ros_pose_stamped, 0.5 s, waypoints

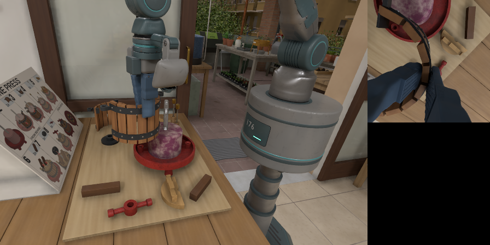R 626 106 253, 1 -1 -100, -29 96 -1, 11. Base. Camera 730 584 466, -35 -82 -44, -93 36 7
pose: {position: {x: 0.6263, y: 0.1056, z: 0.2532}, orientation: {x: -0.147, y: 0.989, z: -0.003, w: 0.003}}
gripper: {position: 0.0112}
base: {forward: 0.0000, left: 0.0000, turn_left: 0.000}

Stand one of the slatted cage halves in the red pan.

pose: {position: {x: 0.5546, y: 0.0866, z: 0.2141}, orientation: {x: 0.059, y: 0.998, z: -0.003, w: -0.002}}
gripper: {position: 0.0068}
